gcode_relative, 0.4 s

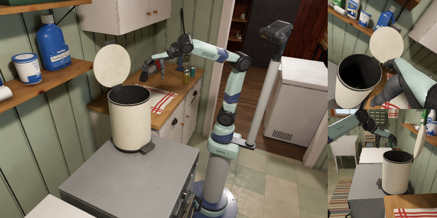R 432 297 467, 23 18 -96, 97 0 23, 96, tips 15 -12 123, 21 106 124, 4 107 125, -12 107 121, -28 104 102. Camera -69 1296 927, 34 -78 -53, -91 -41 3

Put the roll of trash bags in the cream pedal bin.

G91 G1 X-2.7 Y-2.0 Z2.3
